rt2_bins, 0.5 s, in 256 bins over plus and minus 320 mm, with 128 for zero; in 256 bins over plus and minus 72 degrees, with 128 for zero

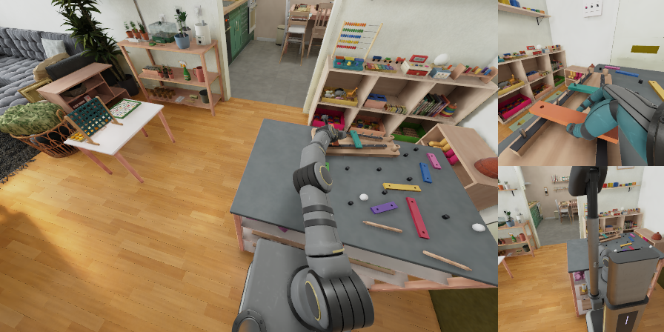R 764 -79 78, 71 8 -70, 13 -99 2, 15, tips 13 20 104, 13 56 106, 6 38 54. Base. Head 15 52. Camera 13 179 660, 59 16 -79, 26 -97 0

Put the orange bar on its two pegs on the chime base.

0 128 128 123 128 128 128 254 128 128 128 128 128 128 128 128 128 128 128 128 128 128
